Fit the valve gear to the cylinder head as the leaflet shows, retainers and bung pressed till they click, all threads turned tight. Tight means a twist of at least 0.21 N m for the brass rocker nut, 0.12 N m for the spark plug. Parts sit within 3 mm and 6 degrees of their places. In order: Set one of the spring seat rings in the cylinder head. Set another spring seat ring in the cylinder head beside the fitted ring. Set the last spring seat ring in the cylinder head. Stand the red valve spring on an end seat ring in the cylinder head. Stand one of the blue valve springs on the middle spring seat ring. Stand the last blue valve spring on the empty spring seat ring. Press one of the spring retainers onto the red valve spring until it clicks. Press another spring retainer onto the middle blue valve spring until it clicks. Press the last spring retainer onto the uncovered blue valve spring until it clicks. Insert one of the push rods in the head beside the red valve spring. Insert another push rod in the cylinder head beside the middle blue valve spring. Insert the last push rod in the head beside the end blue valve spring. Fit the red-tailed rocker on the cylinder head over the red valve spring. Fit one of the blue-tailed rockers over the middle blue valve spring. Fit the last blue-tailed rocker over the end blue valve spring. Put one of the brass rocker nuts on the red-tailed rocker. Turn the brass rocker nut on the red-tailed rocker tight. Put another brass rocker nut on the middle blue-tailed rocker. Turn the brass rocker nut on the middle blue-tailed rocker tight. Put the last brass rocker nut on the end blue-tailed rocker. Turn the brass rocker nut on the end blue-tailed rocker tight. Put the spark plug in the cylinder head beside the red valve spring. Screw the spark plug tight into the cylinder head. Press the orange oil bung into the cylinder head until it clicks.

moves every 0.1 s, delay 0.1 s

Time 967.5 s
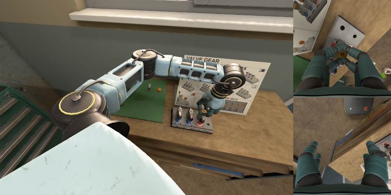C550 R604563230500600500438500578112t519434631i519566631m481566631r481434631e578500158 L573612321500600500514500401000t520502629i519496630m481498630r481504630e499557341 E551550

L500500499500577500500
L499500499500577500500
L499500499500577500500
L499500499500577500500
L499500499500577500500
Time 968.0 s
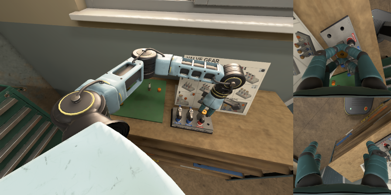C550 R604563230500600500438500578112t519434631i519566631m481566631r481434631e578500158 L573612321500600500428500430000t520502629i519496630m481498630r481504630e499556341 E551550

L499500499500573500500
L499500499500553500500
L499500499500531500500i500510495m500508496
hold
hold
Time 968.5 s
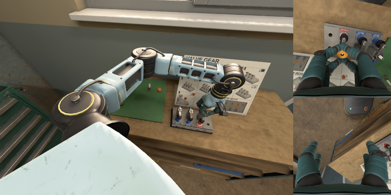C550 R604563230500600500438500578112t519434631i519566631m481566631r481434631e578500158 L573612321500600500401500510000t520502629i519496630m481498629r481504630e498555341 E551550

hold
hold
Li500510496
L499500499500495500500t499501499i500505497m500503498r500496497
L499500499500476500500t499508501i500496500m500494500r500505500
L499500499500454500500t499513502i500489501m500488502r500511501
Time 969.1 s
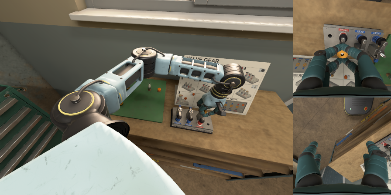C550 R604563230500600500438500578112t519434631i519566631m481566631r481434631e578500158 L573612321500600500400500509000t520503629i519496630m481498629r481504630e498556341 E551550

L498500499500437500500t499513502i500487502m500487502r500512502
L499500499500428500500t499510501i500487502m500487502r500512502e502501499
L499500499500425500500t500504500m500491501r500509501
L499500500500424500500t499500500i500498500m500497500r500503500
L499499500500423500500t500499500i500501500m500501500r500499500
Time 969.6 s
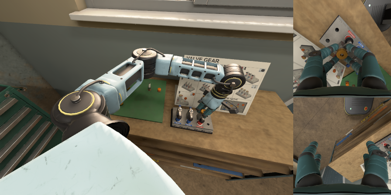C550 R604563230500600500438500578112t519434631i519566631m481566631r481434631e578500159 L573612321500600500428500431018t519517631i519483631m481482631r481518631e499556341 E551550

L499499500500423500500
L499499500500423499500t500499500
L499500499500424499500
L499500500500424500500
L499500500500424500500
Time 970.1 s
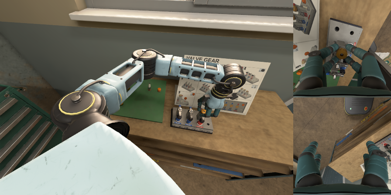C550 R604563230500600500438500578112t519434631i519566631m481566631r481434631e578500158 L573612321500600500513500401015t518516631i519484631m481484631r481516631e499557341 E551550

L499499500500423500500
L498499500501423500500
L498499499500423500500e500500500
L498500499500424500500
L499500500500424500500
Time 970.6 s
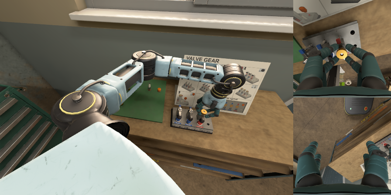C550 R604563230500600500438500578112t519434631i519566631m481566631r481434631e578500158 L573612321500600500596500471015t518515631i519484631m481484631r481516631e498558341 E551550

L499500500500423500500
L499499500500423500500
L499499500500423500500
L499499500500424500500
L499500500500424500500
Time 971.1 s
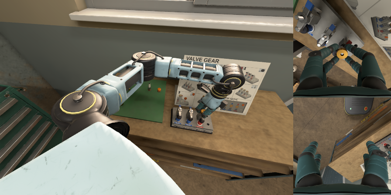C550 R604564230500600500438500578112t519434631i519566631m481566631r481434631e578500158 L573612321500600500573500568015t518515631i519484631m481484631r481516631e498560341 E551550

L499500499500424500500
L499500499500423500500
L499500499500423500500
L499499500500423500500
L499499500500424500500
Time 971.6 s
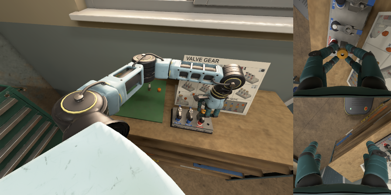C550 R604564230500600500438500578112t519434631i519566631m481566631r481434631e578500158 L573612321500600500478500598015t518515631i519484631m481484631r481516631e498562340 E551550

L499499500500428500500
L499500500500447500500
L499500500500469500500
hold
hold
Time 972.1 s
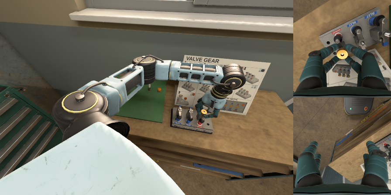C550 R604564230500600500438500578112t519434631i519566631m481566631r481434631e578500159 L573612321500600500417500555015t518515631i519484631m481484631r481516631e499563340 E551550

hold
hold
Lt500495500i500506500m500505500r500495500
hold
Lt500495500m500505500r500495500
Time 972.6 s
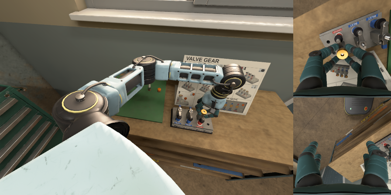C550 R604564230500600500438500578112t519434631i519566631m481566631r481434631e578500159 L573612321500600500416500554008t518512631i519487631m481487631r481513631e499563340 E551550

L499499499500501500500t500495500i500506500m500505500r500495500
Lt500495500i500506500m500505500r500495500
L499499499500505499500t500501500i500506500m500505500r500494500
L499499500500526499500t500499499i500502499m500502499r500498499
L499500500500550500500t500495498i500505497m500506497r500493497
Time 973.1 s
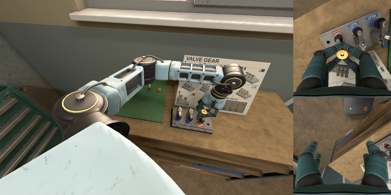C550 R604564230500600500438500578112t519434631i519566631m481566631r481434631e578500158 L573612321500600500420500560001t518510631i519493632m481492632r481509632e499563340 E551550

L499500500500568500500t500493497i500507496m500507496r500491495
L499499500500577500500i500509495m500508496
L499499500500580500500t500494497i500510495m500508496r500490495
L499499499500582500500i500511495m500509496r500490495
L499499499500582500500t500494498m500509496r500489495
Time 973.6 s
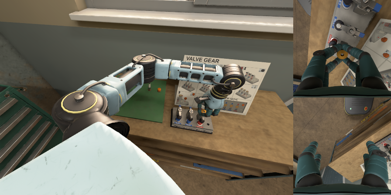C550 R604563230500600500438500578112t519434631i519566631m481566631r481434631e578500158 L573612321500600500507500600000t519506630i519493631m481494630r481507630e498561340 E551550

L499499500500583500500i500511495
L499499500500583500500
L499499500500582500500
L499499499500582500500
L499499499500582500500
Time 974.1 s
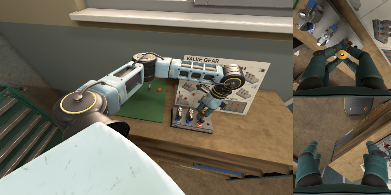C550 R604564230500600500438500578112t519434631i519566631m481566631r481434631e578500158 L573612321499600500593501538000t519505630i519493631m481495630r481507630e499560341 E551550

L499499499500583499500
L499499499500583499500
L499499499500583500500
L499499499500582500500
L500499499500582500500
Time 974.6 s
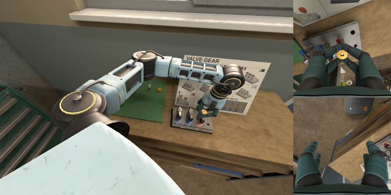C550 R604563230500600500438500578112t519434631i519566631m481566631r481434631e578500158 L573612321500600500581500441000t519505630i519493631m481495630r481507630e498558341 E551550

L499499499500582500500
L499499499500582500500
L499499499500583500500
L499499499500583500500
L499499499500583500500
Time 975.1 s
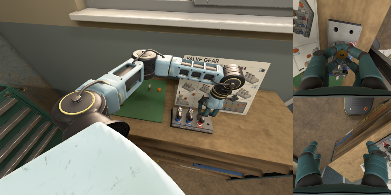C550 R604564230500600500438500578112t519434631i519566631m481566631r481434631e578500158 L573612321500600500472500404000t519505630i519493631m481495630r481507630e498557341 E551550

L499499499500582500500
L499499499500582500500
L499499499500582500500
L499499499500578501500
L499499499500558501500
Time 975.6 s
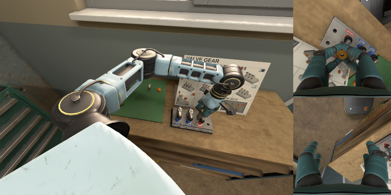C550 R604564230500600500438500578112t519434631i519566631m481566631r481434631e578500158 L573612321500600500402500483000t519505630i519493631m481495630r481507630e498556341 E551550

hold
L499499499500515500500
hold
hold
hold
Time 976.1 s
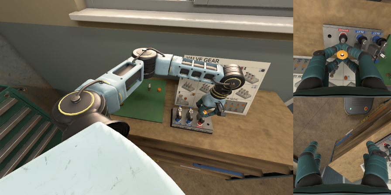C550 R604564230500600500438500578112t519434631i519566631m481566631r481434631e578500158 L573612321500600500401500512000t519505630i519493631m481495630r481507630e499556341 E551550

L499499499500499500500
L499499499500495500500t499499499i500506497m500504498r500494497
L499499499500476500500t499505500i500498499m500496500r500502499
L499499499500454500500t499509501i500492500m500491501r500508501
L499499499500437500500t500509501i500490501m500490501r500509501e500498500
L499499499500428500500t500508501i500490501m500490501r500510501
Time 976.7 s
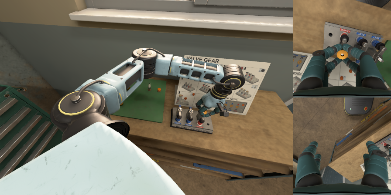C550 R604564230500600500438500578112t519434631i519566631m481566631r481434631e578500158 L573612321500600500401500484005t518511631i519490630m481490630r481510630e499556341 E551550

L499499499500425500500t500504501i500495501m500495501r500506501
L499499500500424500500t500501500i500499500m500499500r500502500
L499500500501424500500t500499500r500499500
L499500500501424500500
L499499500501423500500
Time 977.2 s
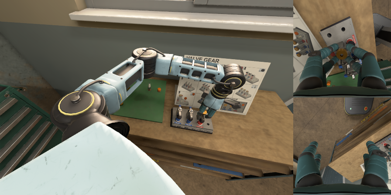C550 R604563230500600500438500578112t519434631i519566631m481566631r481434631e578500159 L573612321500600500453500412016t519516631i519484631m481484631r481517631e499556341 E551550

L498499500500423499500
L498499500500423499500
L498500500500424500500
L499500500500424500500
L499500500500424500500
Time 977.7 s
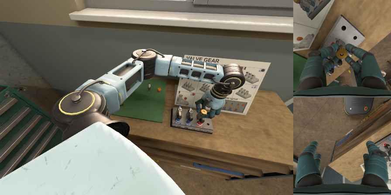C550 R604563230500600500438500578112t519434631i519566631m481566631r481434631e578500158 L573612321500600500561500421015t519515631i519484631m481484631r481516631e498557341 E551550

L499499499500423500500
L499499499500423500500
L499499499500423500500
L499500500500424500500
L499500500500424500500
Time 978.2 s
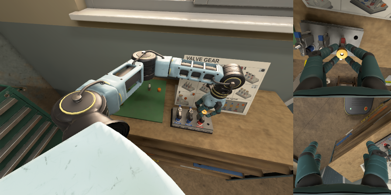C550 R604563230500600500438500578112t519434631i519566631m481566631r481434631e578500159 L573612321500600500599500513015t519515631i519484631m481484631r481516631e498559341 E551550

L499500500500424500500
L499499500500423500500
L499499500500423500500
L499499499500423500500
L499500499500424500500
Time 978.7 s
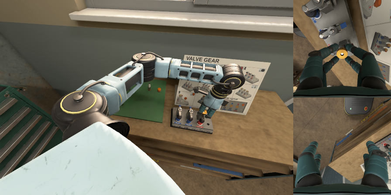C550 R604563230500600500438500578112t519434631i519566631m481566631r481434631e578500159 L573612321500600500539500592015t519515631i519484631m481484631r481516631e498560341 E551550

L499500500500424500500e502501499
L499500500500423500500
L499499500500423500500
L499499500500427500500
L499499500500447500500
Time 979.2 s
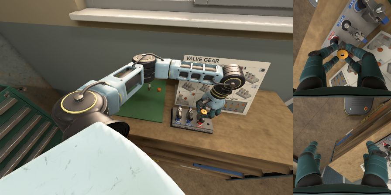C550 R604563230500600500438500578112t519434631i519566631m481566631r481434631e578500159 L573612321500600500440500580015t519515631i519484631m481484631r481516631e499561340 E551550

L499500499500469500500
hold
hold
hold
L498499500
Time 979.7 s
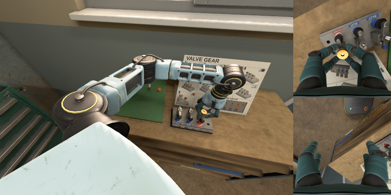C550 R604563230500600500438500578112t519434631i519566631m481566631r481434631e578500159 L573612321500600500415500553015t519515631i519484631m481484631r481516631e499562340 E551550

Lt500495500i500505500m500505500r500495500
hold
L499500500500501500500t500495500i500505500r500495500
Lt500495500i500505500m500505500r500495500
Lt500495500i500505500m500505500r500495500
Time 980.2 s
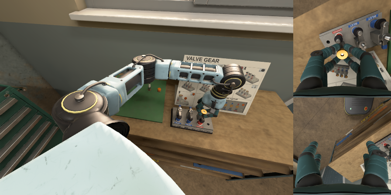C550 R604563230500600500438500578112t519434631i519566631m481566631r481434631e578500158 L573612321500600500416500554005t519510631i519489631m481489631r481511631e499562340 E551550

L499499499500501500500t500499500i500505500r500495500
L499499499500505500500i500505500m500499500r500494500
L499499499500526500500t500496498i500504498m500504498r500495498
L499500500500549500500t500493497i500507496m500508496r500491495
L499500500499568500500r500492495
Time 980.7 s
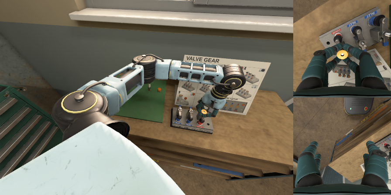C550 R604563230500600500438500578112t519434631i519566631m481566631r481434631e578500158 L573612321500600500429500571000t519507631i519493631m481492631r481508632e499562340 E551550

L499499500499577500500t500494498i500508497m500508497r500491496
L499499499500581500500t499494498i500509496m500509497r500491496
L499499499500582499500t499493497i500510495m500509496r500490495
L499499499500582499500i500511495m500509496r500489495
L499499500500582500500m500509496
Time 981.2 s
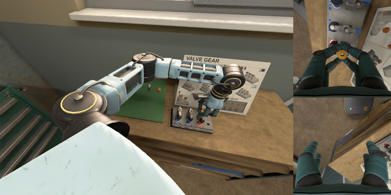C550 R604563230500600500438500578112t519434631i519566631m481566631r481434631e578500158 L573612321500600500529500596000t519506630i519493631m481494630r481507631e498560340 E551550

L499499500500583500500
L499499499500583500500
L499499499500583500500
L499499499500582500500
L499499499500582500500
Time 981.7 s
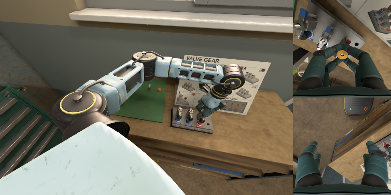C550 R604563230500600500438500578112t519434631i519566631m481566631r481434631e578500158 L573612321499600500599501516000t519505630i519493631m481494630r481507631e499559341 E551550

L499499499500582499500
L499499499500583499500
L499499499500583500500
L499499499500582500500
L500499499500582500500
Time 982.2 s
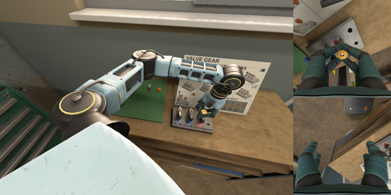C550 R604563230500600500438500578112t519434631i519566631m481566631r481434631e578500158 L573612321500600500566500425000t519505630i519493631m481494630r481507631e498558341 E551550

L499499499500582500500
L499499499500583500500
L499499499500583500500
L499499499500583500500
L499499499500582500500
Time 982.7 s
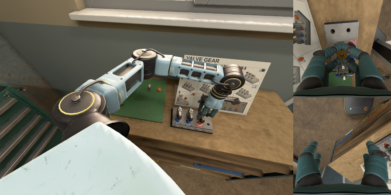C550 R604563230500600500438500578112t519434631i519566631m481566631r481434631e578500158 L573612321500600500451500413000t519505630i519493631m481494630r481507631e498556341 E551550

L499499499500582500500
L499499499500582500500
L499499499500578500500
L499499499500558500500
hold
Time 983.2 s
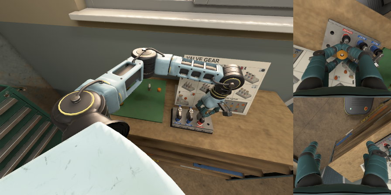C550 R604563230500600500438500578112t519434631i519566631m481566631r481434631e578500158 L573612321500600500400500492000t519505630i519493631m481494630r481507631e498556341 E551550

hold
Lt500495498i500509496m500508497r500491496
Lt500496499i500508497m500506498r500493497
Lt499495498i500509496m500507497r500491496
Lt499495498
Lt499498498i500505497m500504497r500495497
L499499499500496500500t499505500i500498499m500496500r500503499
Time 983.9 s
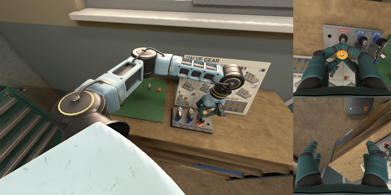C550 R604563230500600500438500578112t519434631i519566631m481566631r481434631e578500158 L573612321500600500401500512000t519505631i519493631m481494630r481507631e498556341 E551550

L499499499500477500500t499510500i500492500m500491500r500508500
L499499499500455500500t500510501i500491501m500491501r500508501
L499499499500437500500t500508501i500492501m500491501r500508501e502500499
L499499500500428500500t500503500i500496500m500496500r500504500
L499499500500425500500i500499500m500499500r500501500
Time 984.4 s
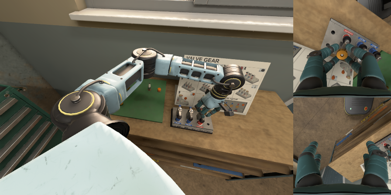C550 R604563230500600500438500578112t519434631i519566631m481566631r481434631e578500159 L573612321500600500410500456016t519516631i519484631m481484631r481516631e499556341 E551550

L499500500500424500500t500499500
L499500500500423500500
L499500500500423500500
L498499500500423500500
L498499500500424500500
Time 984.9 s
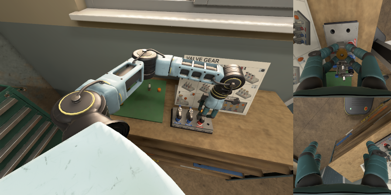C550 R604563230500600500438500578112t519434631i519566631m481566631r481434631e578500159 L573612321500600500493500400015t519516631i519484631m481484631r481516631e499557341 E551550

L499499500500424500500
L499500500501424500500
L499500500501423500500
L499500499501423500500e502500499
L499499499500423500500
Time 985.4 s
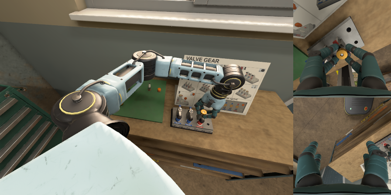C550 R604563230500600500438500578112t519434631i519566631m481566631r481434631e578500158 L573613321500600500576500435015t519516631i519484631m481484631r481516631e499558341 E551550

L499499499500424500500
L499499500500424500500
L499500500500424500500
L499500500500423500500
L499500500500423500500
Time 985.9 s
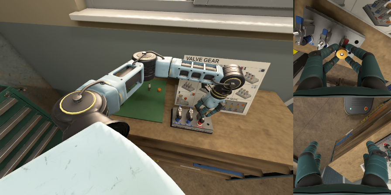C550 R604564230500600500438500578112t519434631i519566631m481566631r481434631e578500158 L573613321500600500595500533015t519516631i519484631m481484631r481516631e499559341 E551550

L498499500501423500500
L499499499501424500500
L499499499500424500500
L499500499500424500500
L499500500500423500500
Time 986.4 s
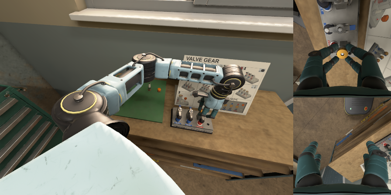C550 R604564230500600500438500578112t519434631i519566631m481566631r481434631e578500159 L573613321500600500509500600015t519516631i519484631m481484631r481516631e499561340 E551550

L499500500500423500500
L499499500500423500500
L499500500500427500500
L499499500500447500500
L499499500500469500500
